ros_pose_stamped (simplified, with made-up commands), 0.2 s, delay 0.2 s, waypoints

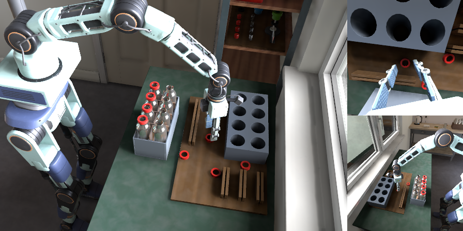R 643 53 67, 0 0 -100, 43 -90 0, 54. Base. Camera 669 -811 1101, -13 65 -75, 98 21 1
pose: {position: {x: 0.6429, y: 0.0527, z: 0.0668}, orientation: {x: -0.976, y: -0.219, z: -0.001, w: 0.000}}
gripper: {position: 0.0540}
base: {forward: 0.0000, left: 0.0000, turn_left: 0.000}

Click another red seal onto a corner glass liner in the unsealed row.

pose: {position: {x: 0.6429, y: 0.0527, z: 0.0512}, orientation: {x: -0.976, y: -0.219, z: -0.001, w: 0.000}}
base: {forward: -0.0001, left: -0.0002, turn_left: 0.000}
